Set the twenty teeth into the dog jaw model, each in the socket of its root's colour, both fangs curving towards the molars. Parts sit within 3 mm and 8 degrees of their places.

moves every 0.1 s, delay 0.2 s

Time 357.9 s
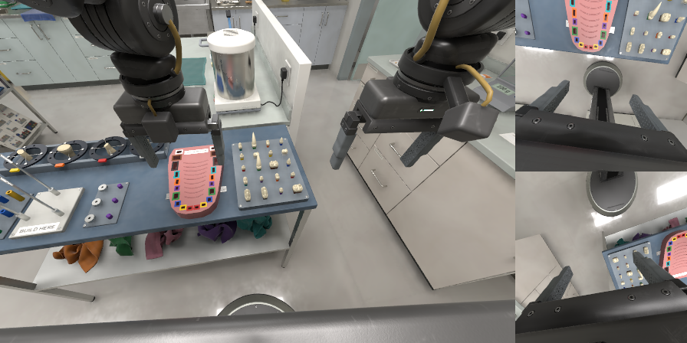C551 R547562303500600500400500496110e610489292 L469568309500600500600500504110e408485294 E497551

hold
R500498500 L500498500
R500493500e500493500 L500493500e500493500
R500486500e500486500 L500486500e500486500
R500480500e500480500 L500480500e500480500
R500475499e500477499 L500475499e500477498
R500472499e500475498 L500472499e500475498
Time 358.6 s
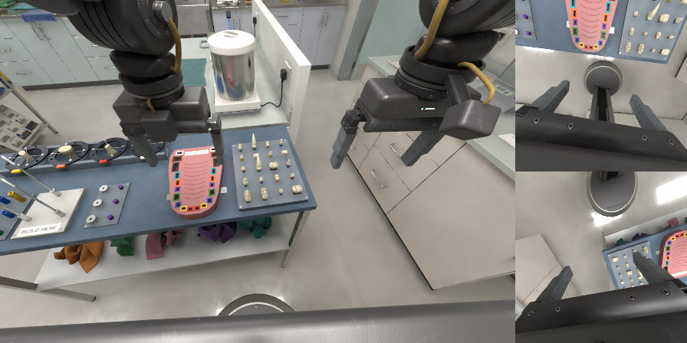C551 R547561303500600500400500496110e610488292 L469568309500600500600500504110e407484294 E497551

R500474500e500476499 L500474500e500476499
R500476500e500477500 L500476500e500477500
R500478500e500478500 L500478500e500478500
R500478500e500478500 L500478500e500478500
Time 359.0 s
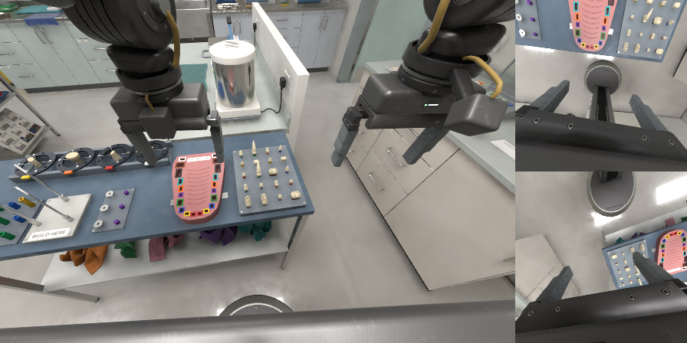C551 R547560303500600500400500496110e610487291 L469566310500600500600500504110e407484294 E497551

R500478500e500478500 L500478500e500478500
R500479499e500478500 L500479499e500478500
R500479499e500478500 L500479499e500478501
R500479500e500478501 L500479500e500478501
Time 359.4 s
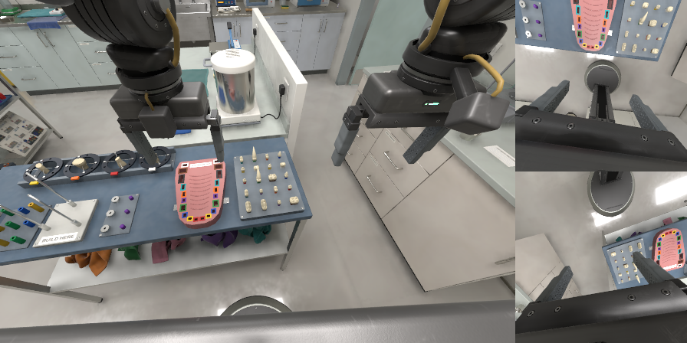C551 R547560303500600500400500496110e610487291 L469566309500600500600500504110e407483293 E497551

R500477500e500477500 L500477500e500477500
R500477500e500477500 L500478500e500477500
R500480500e500479501 L500480500e500479501
R500485500e500481504 L500485500e500482504
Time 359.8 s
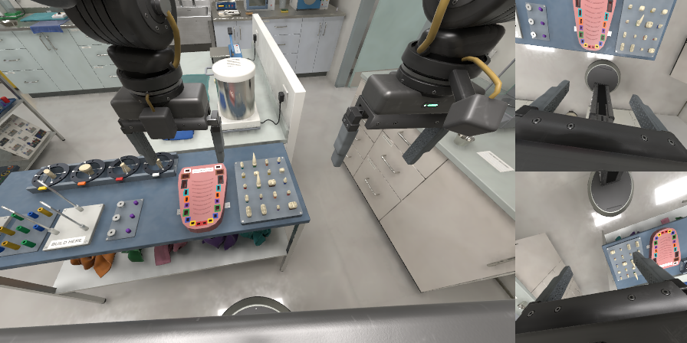C551 R547560303500600500400500496110e610487291 L469566309500600500600500504110e408483293 E497551

R500492500e500489503 L500491500e500489503
hold
hold
hold
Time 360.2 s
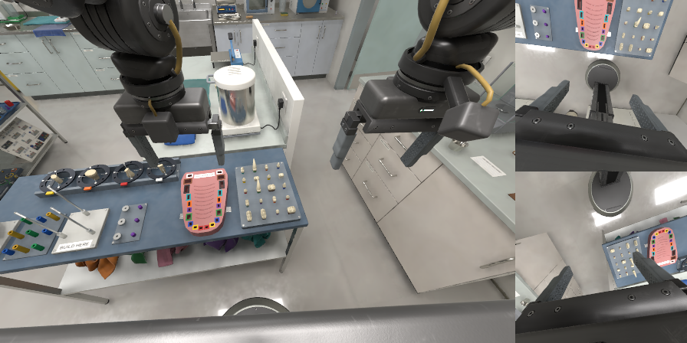C551 R547562303500600500400500496110e610489292 L469568309500600500600500504110e408486295 E497551

hold
hold
B499500503
B497500512
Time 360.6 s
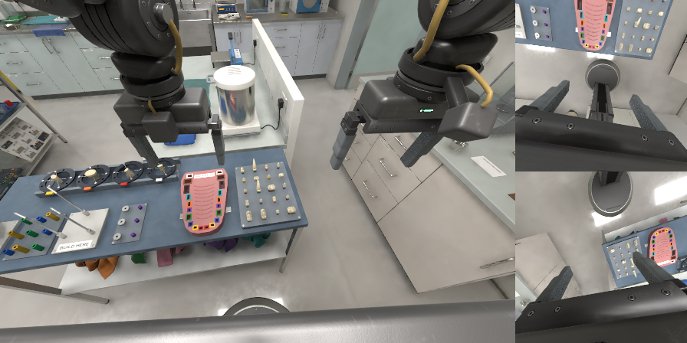C551 R547562303500600500400500496110e610489292 L469568309500600500600500504110e408485294 E497551

B494500524
R498499499 L498500499 B490500536
B487499548
B484499558
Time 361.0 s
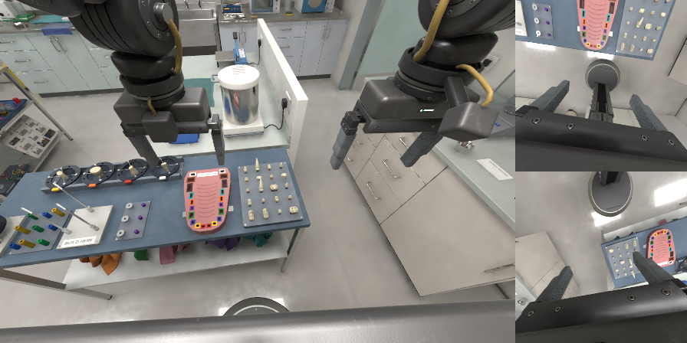C551 R547562303500600500400500496110e608489292 L469568309500600500600500504110e406485292 E497551

R498499498 B483499565
L499499499 B481499572
R500500500 B479498578
B478498582
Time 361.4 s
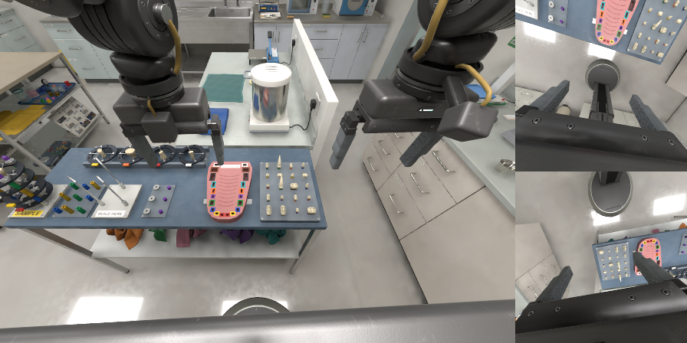C551 R547562303500600500400500496110e608489294 L468568309500600500600500504110e406486291 E497551

B478498582
B478498580
B479498578
L501500499 B480498574
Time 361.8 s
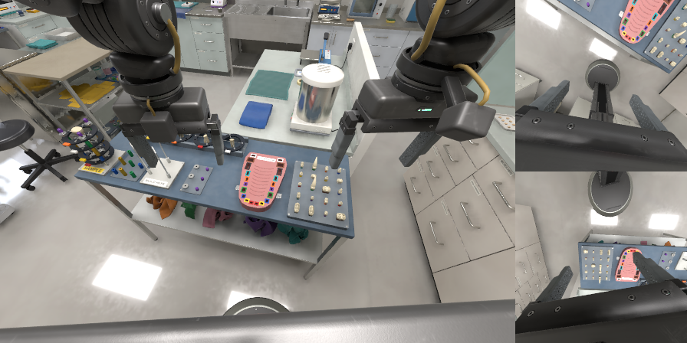C551 R547562303500600500400500496110e608489294 L468568309500600500600500504110e405485290 E497551

B481499568
B483499561
B486499552
R501500500 B489499543
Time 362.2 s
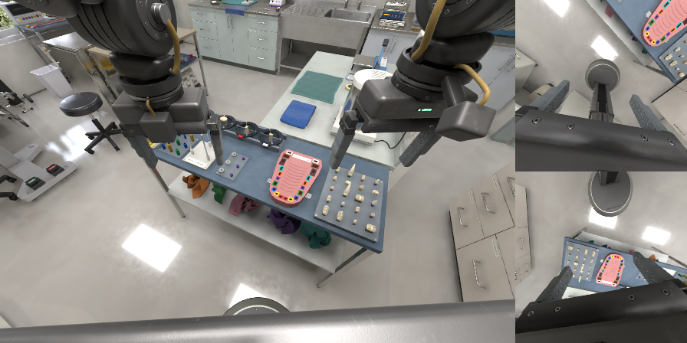C551 R547562303500600500400500496110e608489294 L468568309500600500600500504110e406486292 E497551

R501500501 L501500501 B492499531
R502500501 B495500519
L503500502 B500500507
B512500501
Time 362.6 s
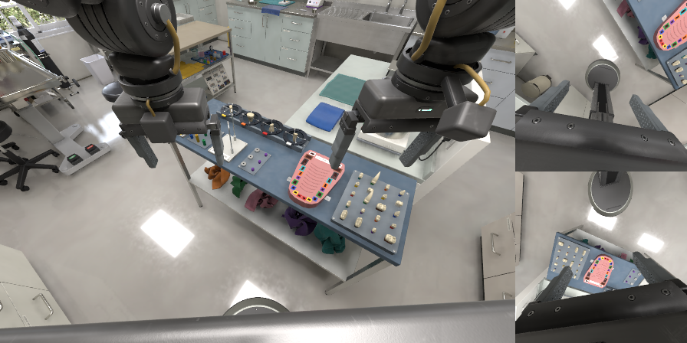C551 R547562303500600500400500496110e610489293 L468568309500600500600500504110e407486294 E497551

R502501501 B528500500
B543500502
R499502509 B552500502
B553500502
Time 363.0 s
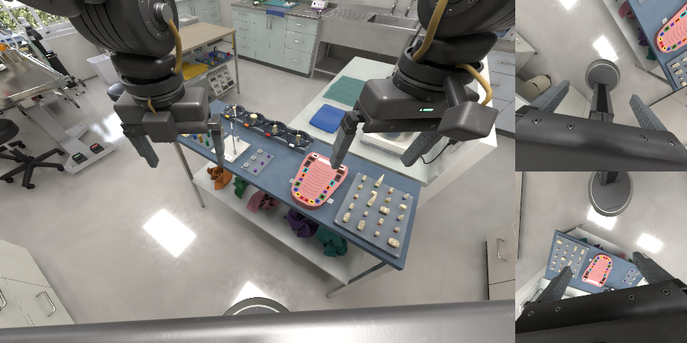C551 R547561303500600501400500496110e609489298 L468567310500600501600500504110e407486300 E497551

B547500502
B535500502
B517500501
hold
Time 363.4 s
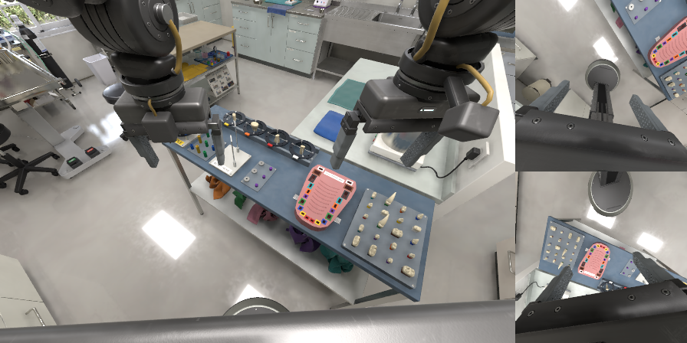C551 R547562302500600499400500496110e610489290 L469568309500600499600500504110e408485293 E497551

hold
hold
hold
hold
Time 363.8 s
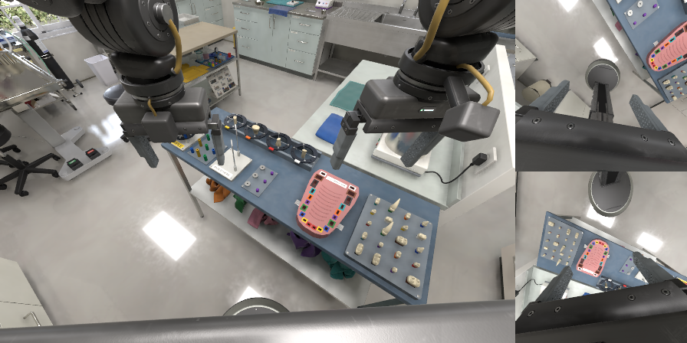C551 R547562303500600500400500496110e610489293 L469568310500600500600500504110e407486296 E497551

hold
hold
hold
hold
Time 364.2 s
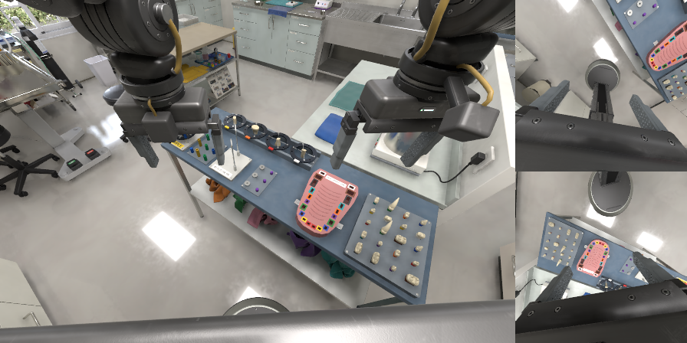C551 R547562303500600500400500496110e610489290 L469568309500600500600500504110e407485293 E497551

hold
E495500
E474500
E442501
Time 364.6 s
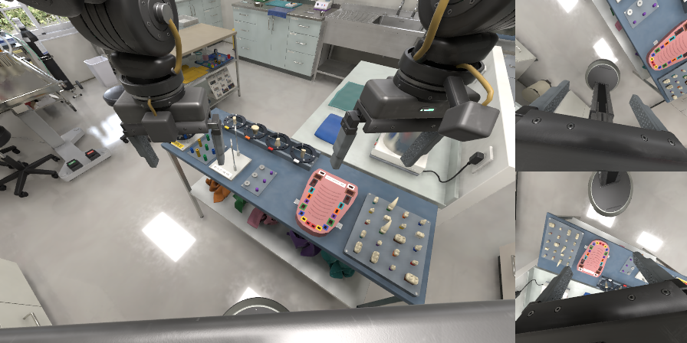C551 R547562303500600500400500496110e610489293 L469568310500600500600500504110e408486295 E497551

E407502
E383502
E373503
E382502
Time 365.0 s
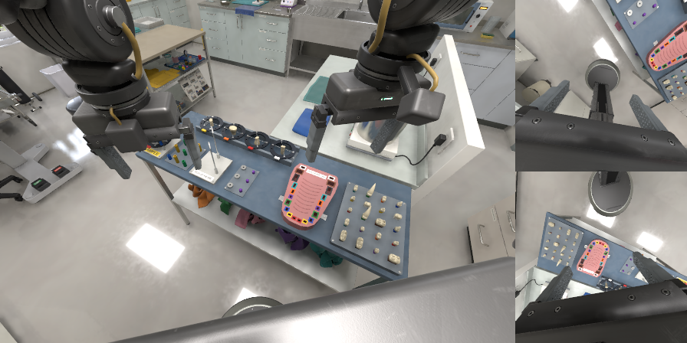C551 R528562312500600500404500472110e592489316 L450568300500600500596500528110e395485270 E483551

E408502
hold
hold
hold
